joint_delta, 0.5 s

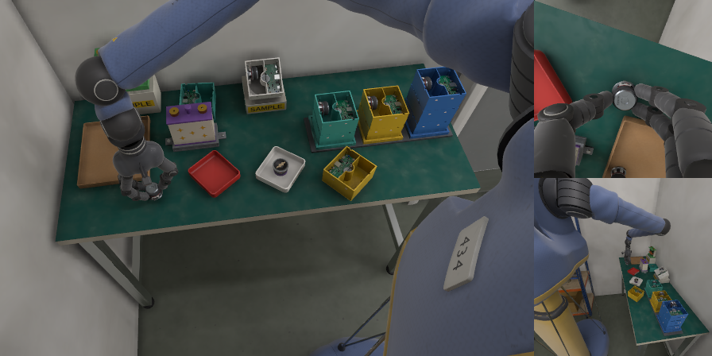R joints 68 47 -92 95 -73 -17 99, 727 -315 55, 1 -1 -100, 80 60 0, 28, tips 0 -26 176, 15 26 178, -15 24 178. Torso joints 892. Base. Camera 286 126 980, 15 -50 -85, -96 -27 -1

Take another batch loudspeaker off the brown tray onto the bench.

R476505503509514488581485t500509497i500492498m500492498 B500500500
